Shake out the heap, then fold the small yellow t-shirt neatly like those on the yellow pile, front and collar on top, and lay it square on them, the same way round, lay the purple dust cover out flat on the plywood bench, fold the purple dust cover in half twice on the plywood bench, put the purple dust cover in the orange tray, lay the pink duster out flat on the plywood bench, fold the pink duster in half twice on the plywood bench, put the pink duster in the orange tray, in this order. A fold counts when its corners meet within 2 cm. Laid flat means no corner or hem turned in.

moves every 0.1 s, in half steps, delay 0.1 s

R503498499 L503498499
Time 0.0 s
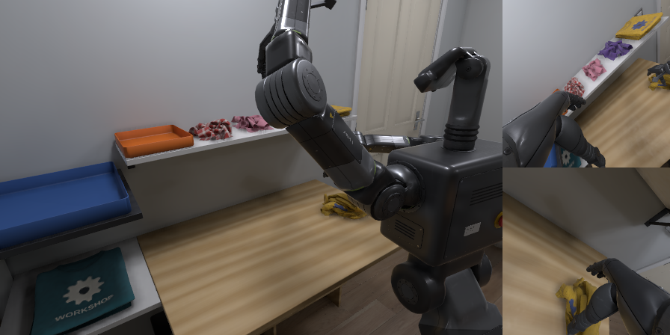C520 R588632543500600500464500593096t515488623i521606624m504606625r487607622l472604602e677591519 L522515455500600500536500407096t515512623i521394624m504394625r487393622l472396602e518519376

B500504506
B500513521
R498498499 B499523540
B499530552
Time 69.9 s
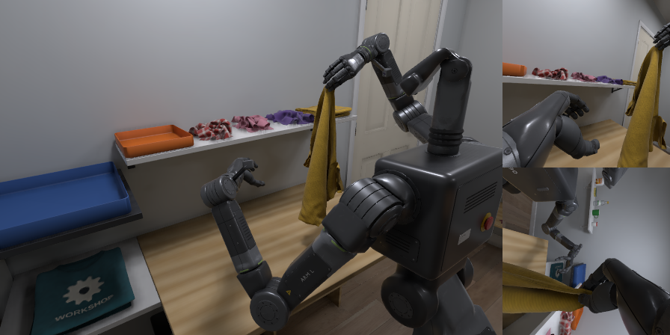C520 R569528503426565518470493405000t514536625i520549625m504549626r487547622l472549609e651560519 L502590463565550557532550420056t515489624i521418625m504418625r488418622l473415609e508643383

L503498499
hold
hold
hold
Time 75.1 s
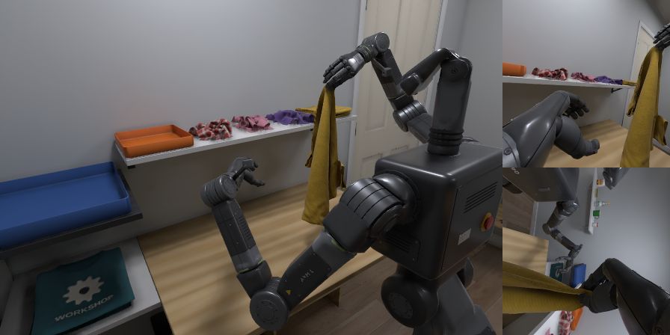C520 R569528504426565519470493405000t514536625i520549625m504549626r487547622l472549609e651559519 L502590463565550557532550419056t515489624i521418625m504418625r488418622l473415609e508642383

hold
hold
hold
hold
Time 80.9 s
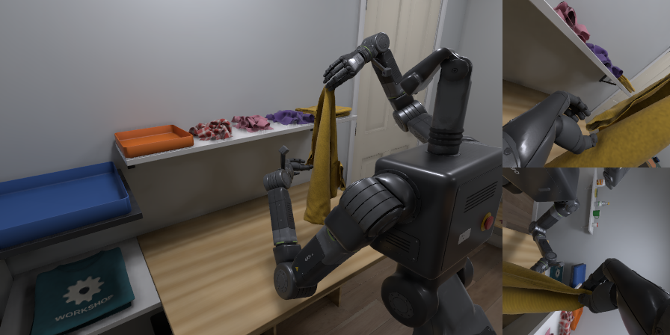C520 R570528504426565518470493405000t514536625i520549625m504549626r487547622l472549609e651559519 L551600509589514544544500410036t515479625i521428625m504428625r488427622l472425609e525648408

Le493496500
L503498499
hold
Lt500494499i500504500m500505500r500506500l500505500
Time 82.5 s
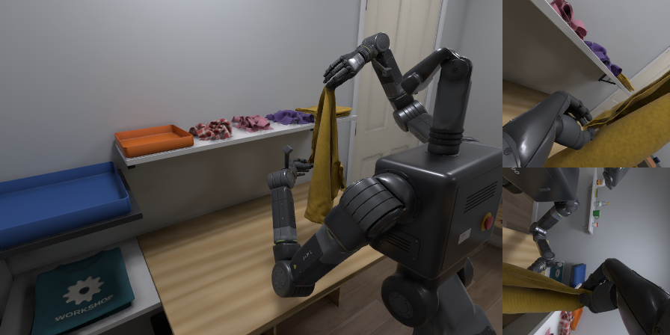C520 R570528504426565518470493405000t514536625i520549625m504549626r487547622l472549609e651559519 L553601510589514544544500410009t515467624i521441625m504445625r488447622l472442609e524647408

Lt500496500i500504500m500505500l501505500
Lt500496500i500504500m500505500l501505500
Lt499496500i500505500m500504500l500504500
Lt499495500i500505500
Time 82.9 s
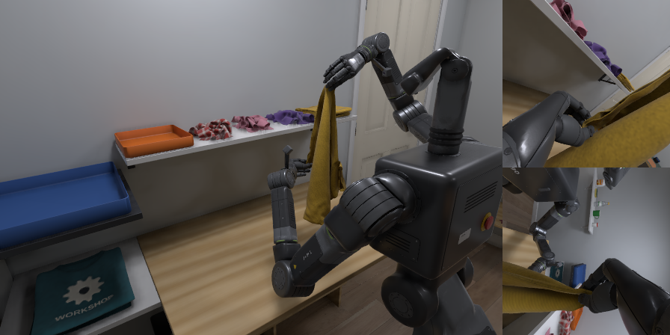C520 R570528504426565518470493405000t514536625i520549625m504549626r487547622l472549609e651559519 L553601510589514544544500410000t516463624i521445625m504450626r488453622l472448609e524647408

Lt500494500i500506499
Lt500492499i500506498
Lt501492498i500505499m500504499
Lt501486495i499507497m501505497
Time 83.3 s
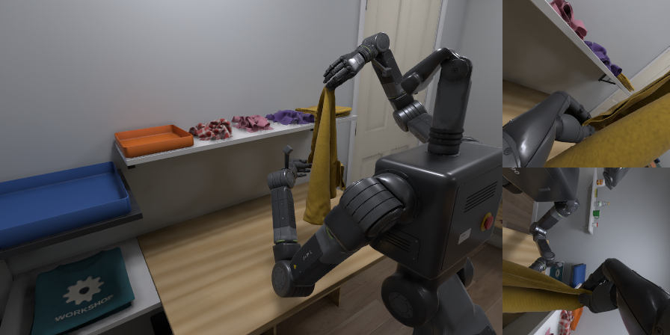C520 R570528504426565518470493405000t514536625i520549625m504549626r487547622l472549609e651559519 L553601510589514544544500410000t515463626i521449626m504451627r488453622l472451609e524647408

Lt502480492i498511496m501507496
Lt502478492m501507496
Lt502479492
Li499511495
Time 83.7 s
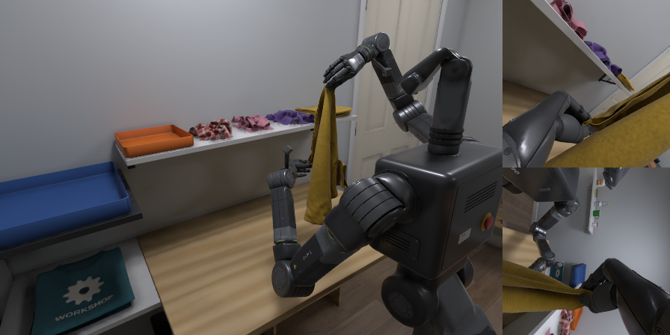C520 R570528504426565518470493405000t514536625i520549625m504549626r487547622l472549609e651559519 L553601510589514544544500410000t515462625i520449626m504451626r488453622l472451609e524647408

hold
hold
hold
hold
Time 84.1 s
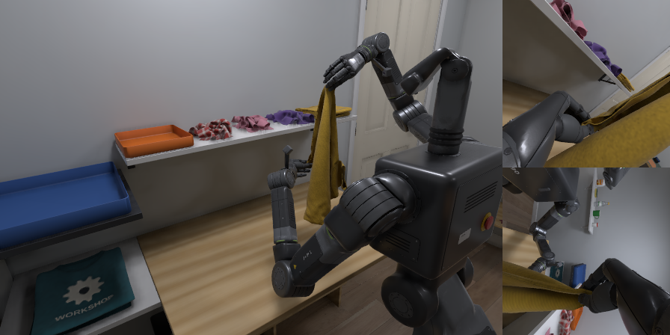C520 R570528504426565518470493405000t514536625i520549625m504549626r487547622l472549609e651559519 L553601510589514544544500410000t514461625i520448626m504451626r488453622l472451609e524647408

hold
hold
hold
hold
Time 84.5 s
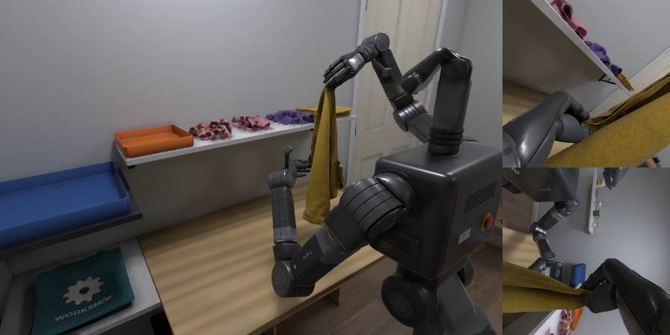C520 R570528504426565518470493405000t514536625i520549625m504549626r487547622l472549609e651559519 L553601510589514544544500410000t514461625i520448626m504451626r488453622l472451609e524647408

hold
hold
hold
hold
hold
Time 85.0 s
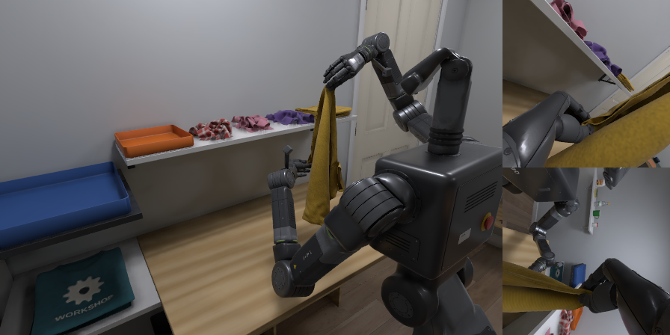C520 R570528504426565518470493405000t514536625i520549625m504549626r487547622l472549609e651559519 L553601510589514544544500410000t514461625i520448626m504451626r488453622l472451609e524647408

hold
hold
hold
hold
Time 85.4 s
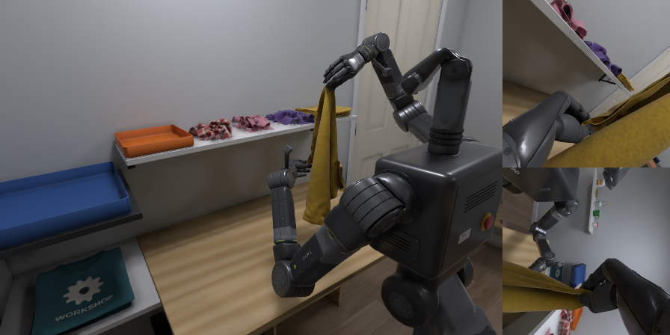C520 R570528504426565518470493405000t514536625i520549625m504549626r487547622l472549609e651559519 L553601510589514544544500410000t514461625i520448626m504451626r488453622l472451609e524647408

hold
hold
hold
hold
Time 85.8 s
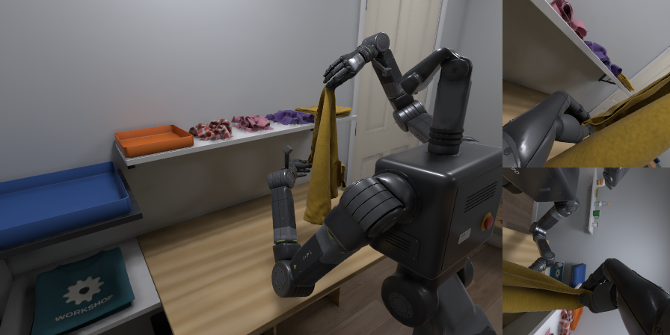C520 R570528504426565518470493405000t514536625i520549625m504549626r487547622l472549609e651559519 L553601510589514544544500410000t514461625i520448626m504451626r488453622l472451609e524647408

hold
hold
hold
hold
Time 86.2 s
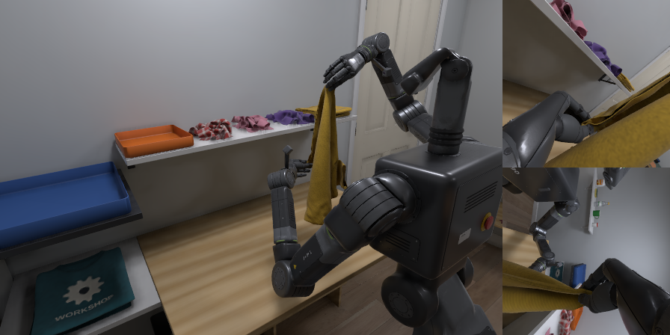C520 R570528504426565518470493405000t514536625i520549625m504549626r487547622l472549609e651559519 L553601510589514544544500410000t514461625i520448626m504451626r488453622l472451609e524647408

hold
hold
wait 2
R504498493 L485488498501504505500
R507500485501500498500 L469474497502508513500
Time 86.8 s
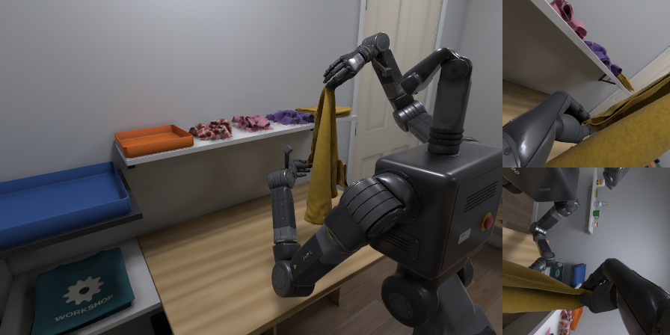C520 R570528504426565518470493405000t514536625i520549625m504549626r487547622l472549609e651559519 L553601510589514544544500410000t514461625i520448626m504451626r488453622l472451609e524647408

R508500479 L452460499503510523500
R508502475502498497500 L443452498502514527500
R511502474 L439446496503514530500
R512502472502498497500 L441442492503514530500
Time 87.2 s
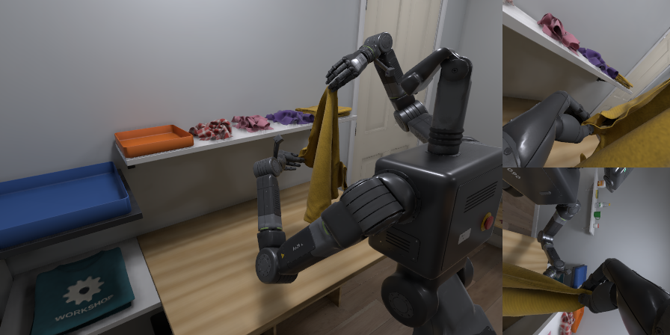C520 R571529500427566519471495405000t514536625i520549625m504549626r487547622l472549609e652559519 L543594510589528537536507407000t514461625i520448626m504451626r488453622l472451609e513639412

R512502472e510494499 L444438492503514530500
R512504472503498499500 L448438489501516529500
R511504474501498498500 L454436486503516530500
R511504474502498497500 L458434484506514529500
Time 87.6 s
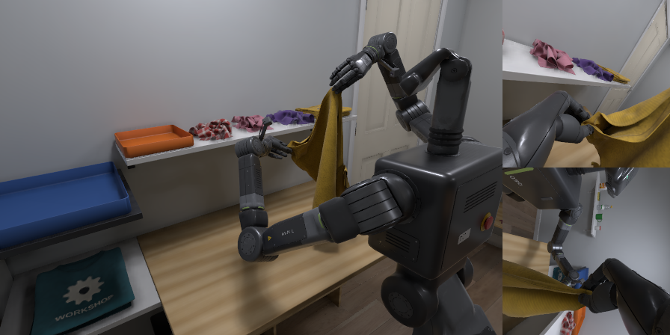C520 R573530495428566519472496404000t514536625i520549625m504549626r487547622l472549609e654559519 L532582508585545528523515404000t514461625i520448626m504451626r488453622l472451609e502624417

R511504474502498497500 L461434483508512529500
R511504474501498498500 L460432481511512528500
R511504474499498497500 L463430480514512527500
R511506474500498496500 L465428481514512527500
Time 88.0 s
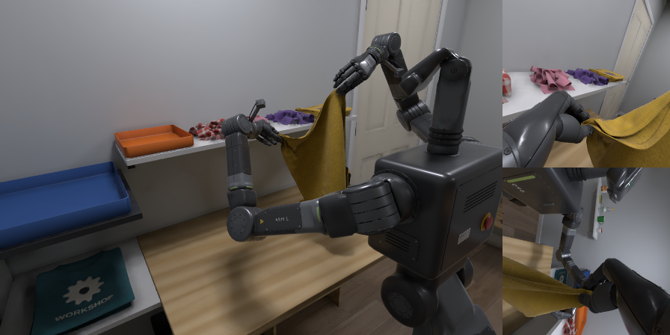C520 R575531490429568519473497404000t514536625i520549625m504549626r487547622l472549609e655559519 L523569505576560524510525404000t514461625i520448626m504451626r488453622l472451609e495610421

R509506473502498497500 L467426482514512527500
R508506475501498498500 L469424481512512526500
R508506475501498498500 L470422480512512526500
R510506476501498498500 L472420481514512527500
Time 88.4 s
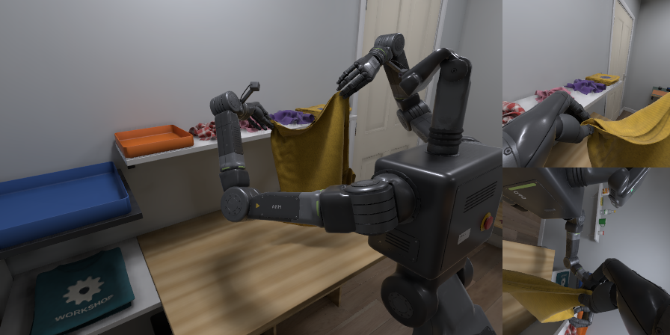C520 R577533485430569518474499404000t514536625i520549625m504549626r487547622l472549609e655559519 L515555501566571524496535406000t515461625i520448626m504451626r488453622l472451609e491596424

R511506474502498497500 L472418481514512527500
R509506473500498496500 L475418480513512524500
R506506478 L482430484511508521500
R505504484 L488452488508506514500
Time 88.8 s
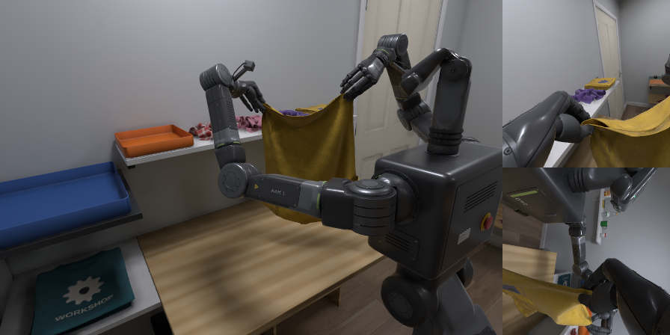C520 R578535481431571518475500403000t514536625i520549625m504549626r487547622l472549609e655559519 L509539498555580526482541411000t515461625i520448626m504451626r488453622l472451609e491579426

R504502493500498500500 L494474494504504509500
hold
hold
hold
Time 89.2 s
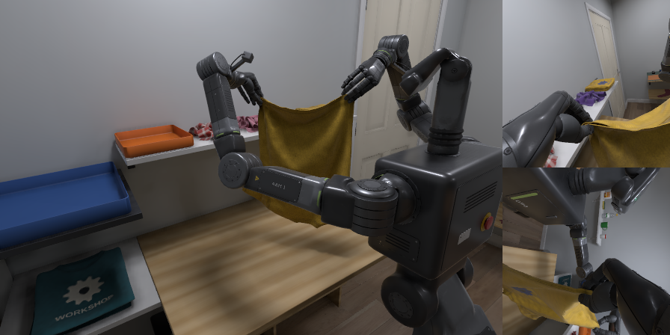C520 R579535480431571517476500403000t514536625i520549625m504549626r487547622l472549609e655559519 L507535497550582526477542412000t515461625i520448626m504451626r488453622l472451609e491572427

hold
hold
hold
R502498497 L504498498
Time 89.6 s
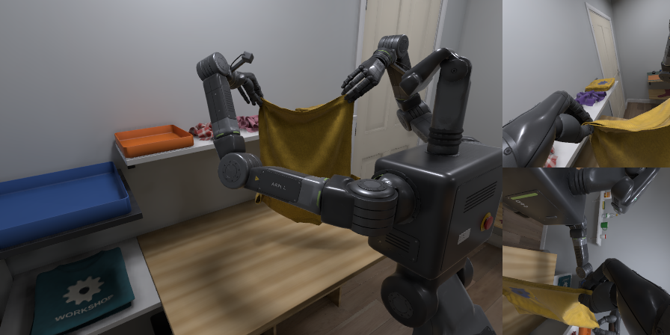C520 R579535479431571517476500403000t514536625i520549625m504549626r487547622l472549609e655559519 L507535497550582526477542412000t515461625i520448626m504451626r488453622l472451609e491572427

hold
R502498497
L503496499
hold
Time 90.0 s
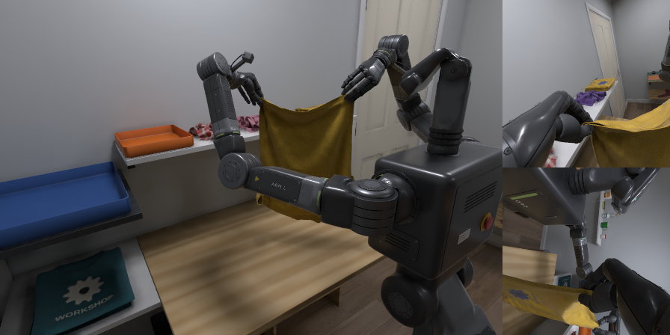C520 R579535479431571517476500403000t514536625i520549625m504549626r487547622l472549609e655559519 L508535497551582526477542412000t515461625i520448626m504451626r488453622l472451609e491572427

hold
hold
hold
R509498496e513494498 L498498499
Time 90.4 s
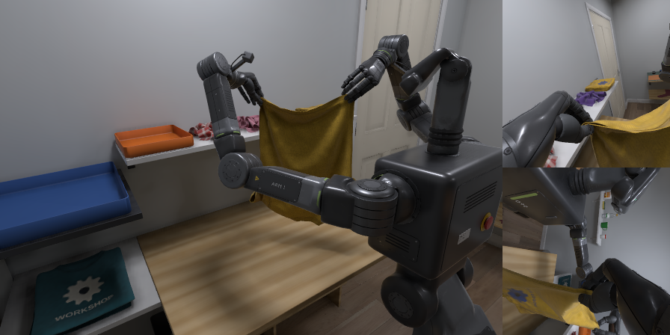C520 R579535479431571517476500403000t514536625i520549625m504549626r487547622l472549609e655559519 L508535497551582526477542412000t515461625i520448626m504451626r488453622l472451609e491572427

R515498495e517496499 L493498500
R520498494e516502500 L490498501
R520490498 L491490504
R517450515 L500448519
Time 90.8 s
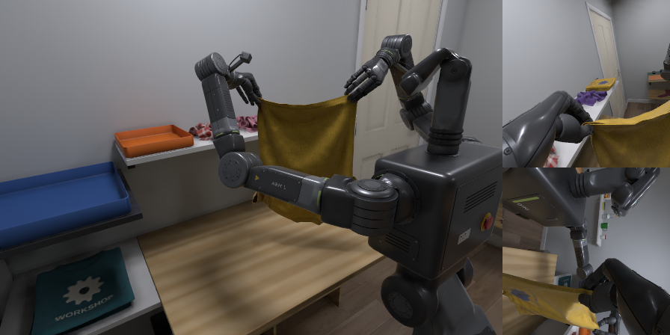C520 R581535479431571517476500403000t514536625i520549625m504549626r487547622l472549609e657558519 L506535497551582526477542412000t515461625i520448626m504451626r488453622l472451609e492571427

R512420526 L507420527
R504476498 L505474499
R494564456 L496564457
R482620433e518564516 L481622432
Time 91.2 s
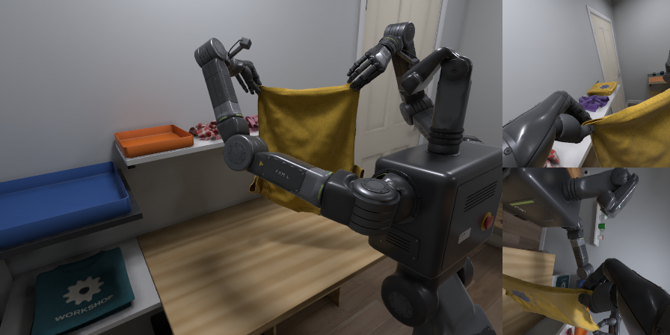C520 R583529480431571517476500403000t514536625i520549625m504549626r487547622l472549609e656553518 L506529499550582526477542412000t515461625i520448626m504451626r488453622l472451609e495561430

R487572457 L486574454
R504474509 L501476505
R518398551 L519396549
R525392560 L527390559
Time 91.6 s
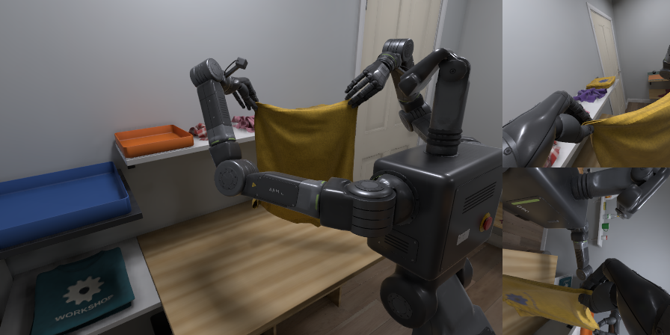C520 R581535476431571517476500403000t514536625i520549625m504549626r487547622l472549609e658560520 L503535495551582527478543412000t515461625i520448626m504451626r488453622l472451609e490575425

R512474514e500484496 L514474516
R492564463 L492564463
R479618431 L474622431501498498500
R484572453 L483576452
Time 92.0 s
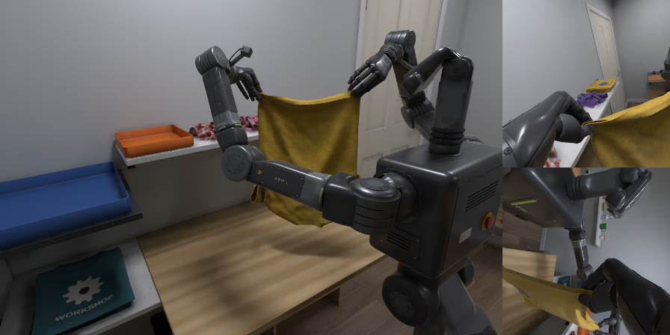C520 R583535477431571517476500403000t514536625i520549625m504549626r487547622l472549609e657556519 L506535496550582526477542412000t515461625i520448626m504451626r488453622l472451609e493568428

R500476507 L500480504
R520398552 L521398550
R526390561e487436483 L528388562
R513472517 L515472518
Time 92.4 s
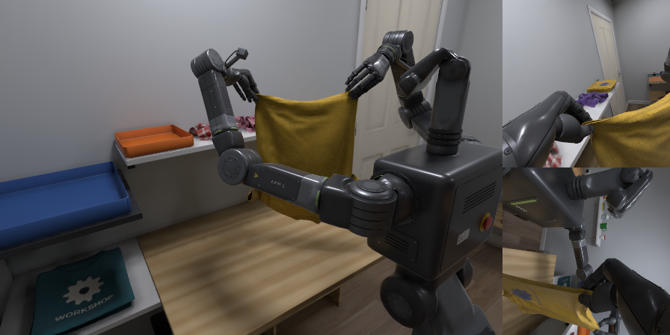C520 R582529479431571517476500403000t514536625i520549625m504549626r487547622l472549609e656557519 L505529499551582527478543412000t515461625i520448626m504451626r488453622l472451609e492569428

R492564463 L491566462
R477618430 L473624429e446640443
R481576454 L480582453
R502494508 L500498507
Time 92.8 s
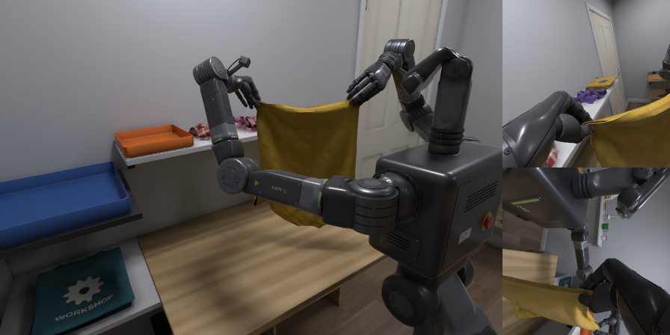C520 R581541473432571517476500403000t514536625i520549625m504549626r487547622l472549609e658560520 L504541493551582527478542412000t515461625i520448626m504451626r488453622l472451609e490575425

R518444539 L517446538
R521460531 L520460529
R510488511 L511490509
L498500496
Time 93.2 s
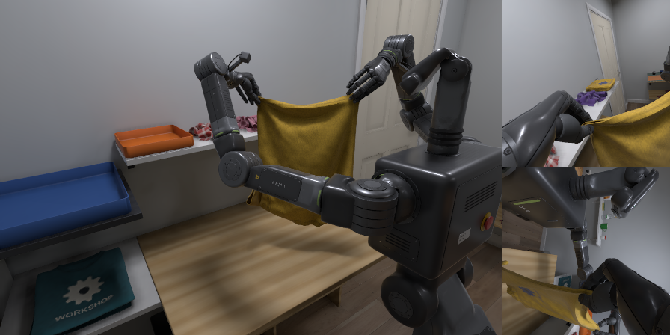C520 R583535479431571517476500403000t514536625i520549625m504549626r487547622l472549609e658559519 L506535498551582526477542412000t515461625i520448626m504451626r488453622l472451609e492571427

hold
hold
hold
hold
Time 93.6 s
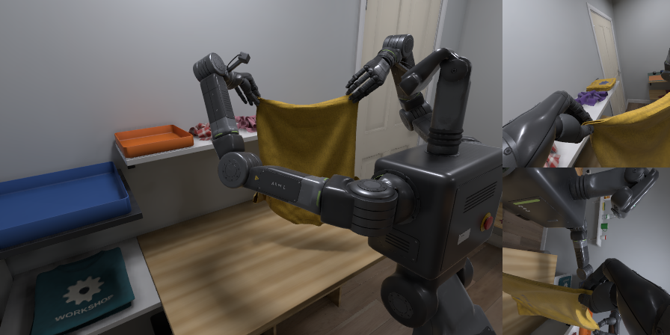C520 R582535478431571517476500403000t514536625i520549625m504549626r487547622l472549609e657559519 L505535497551582527478542412000t515461625i520448626m504451626r488453622l472451609e492571427

hold
R503498499
hold
hold
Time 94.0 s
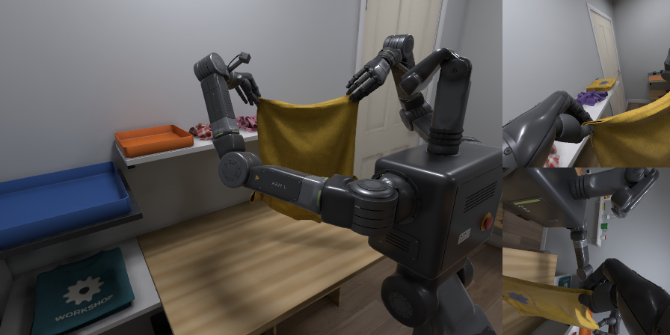C520 R582535478431571517476500403000t514536625i520549625m504549626r487547622l472549609e657559519 L505535498551582527478542412000t515461625i520448626m504451626r488453622l472451609e492571427

hold
hold
hold
hold
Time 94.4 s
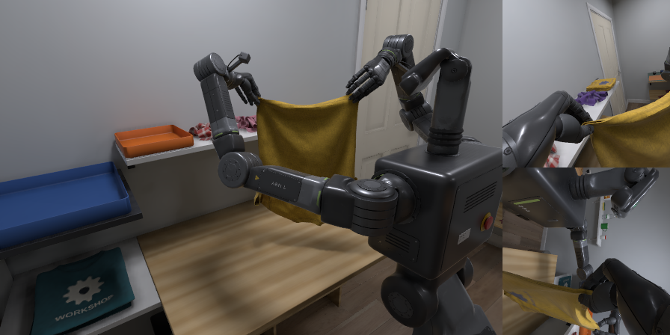C520 R582535478431571517476500403000t514536625i520549625m504549626r487547622l472549609e657559519 L505535498551582527478542412000t515461625i520448626m504451626r488453622l472451609e492571427

hold
hold
hold
hold
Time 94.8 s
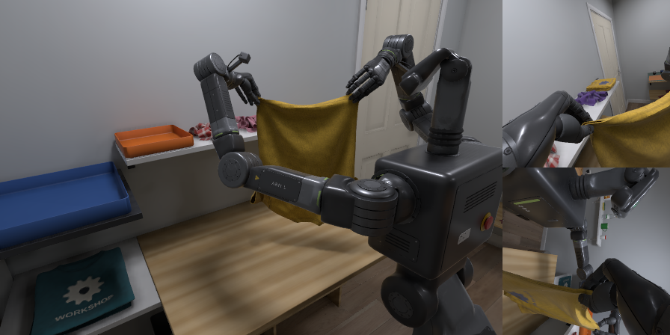C520 R582535478431571517476500403000t514536625i520549625m504549626r487547622l472549609e657559519 L505535498551582527478542412000t515461625i520448626m504451626r488453622l472451609e491571427

hold
hold
hold
hold
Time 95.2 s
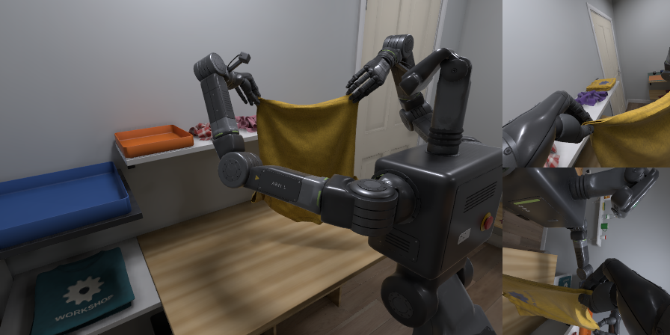C520 R582535478431571517476500403000t514536625i520549625m504549626r487547622l472549609e657559519 L505535498551582527478542412000t515461625i520448626m504451626r488453622l472451609e491571427

hold
hold
hold
hold
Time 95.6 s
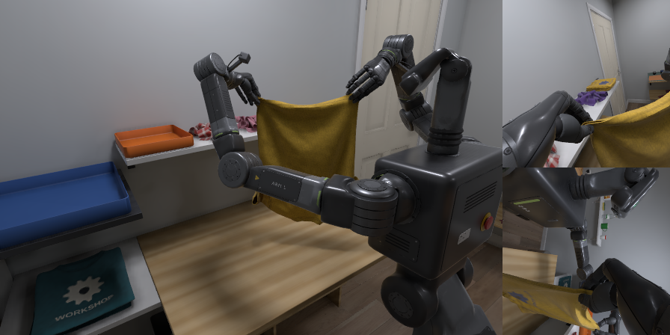C520 R582535478431571517476500403000t514536625i520549625m504549626r487547622l472549609e657559519 L505535498551582527478542412000t515461625i520448626m504451626r488453622l472451609e492571427

hold
hold
hold
hold
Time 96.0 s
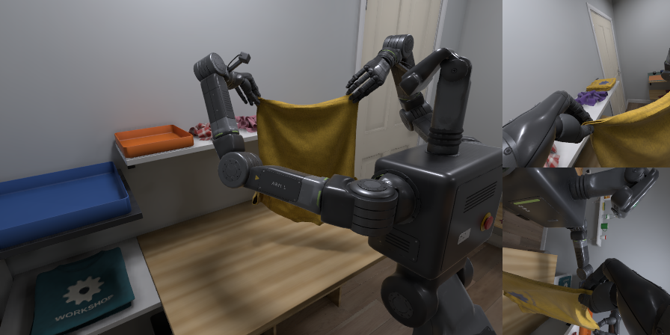C520 R582535478431571517476500403000t514536625i520549625m504549626r487547622l472549609e657559519 L505535498551582527478542412000t515461625i520448626m504451626r488453622l472451609e492571427

hold
hold
hold
hold
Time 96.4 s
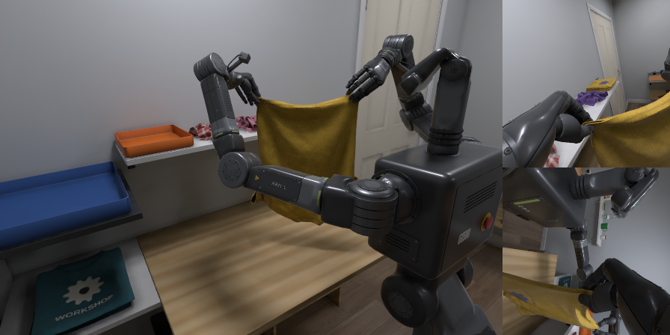C520 R582535478431571517476500403000t514536625i520549625m504549626r487547622l472549609e657559519 L505535498551582527478542412000t515461625i520448626m504451626r488453622l472451609e492571427

hold
hold
hold
hold
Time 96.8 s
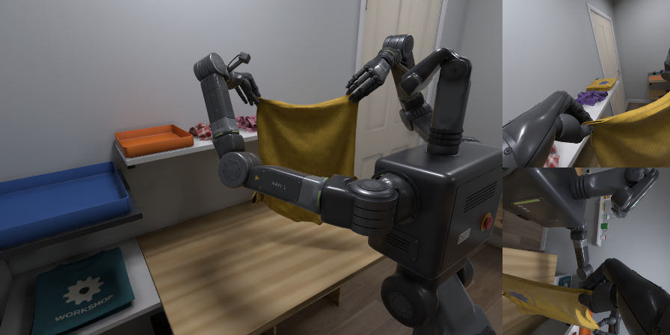C520 R582535478431571517476500403000t514536625i520549625m504549626r487547622l472549609e657559519 L505535498551582527478542412000t515461625i520448626m504451626r488453622l472451609e492571427

hold
hold
hold
hold
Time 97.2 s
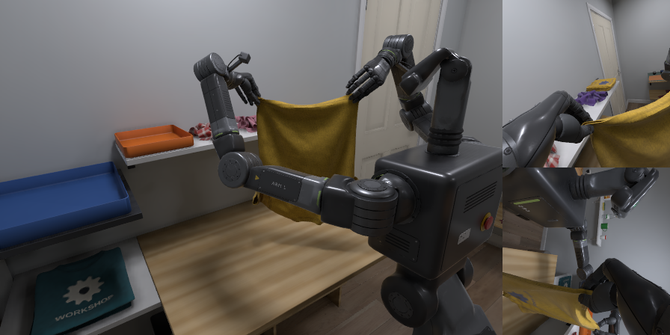C520 R582535478431571517476500403000t514536625i520549625m504549626r487547622l472549609e657559519 L505535498551582527478542412000t515461625i520448626m504451626r488453622l472451609e492571427

hold
hold
hold
hold
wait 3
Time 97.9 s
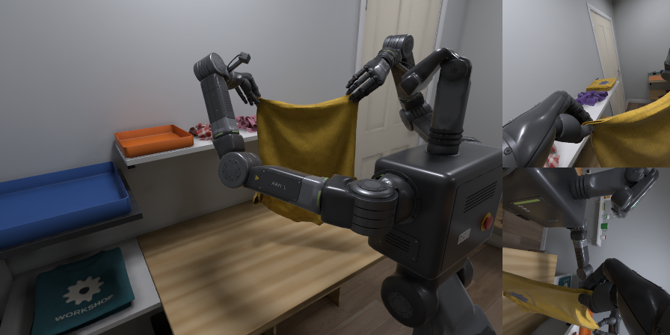C520 R582535478431571517476500403000t514536625i520549625m504549626r487547622l472549609e657559519 L505535498551582527478542412000t515461625i520448626m504451626r488453622l472451609e492571427

hold
hold
hold
hold
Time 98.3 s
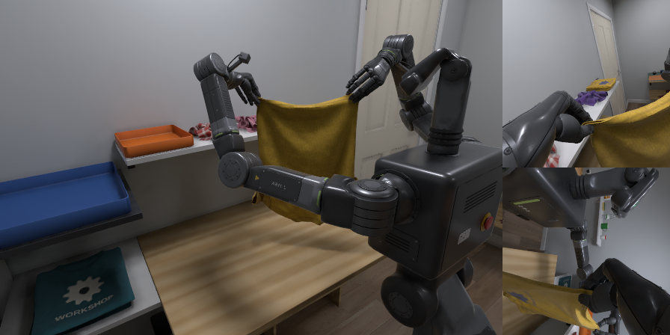C520 R582535478431571517476500403000t514536625i520549625m504549626r487547622l472549609e657559519 L505535498551582527478542412000t515461625i520448626m504451626r488453622l472451609e492571427

hold
hold
hold
hold
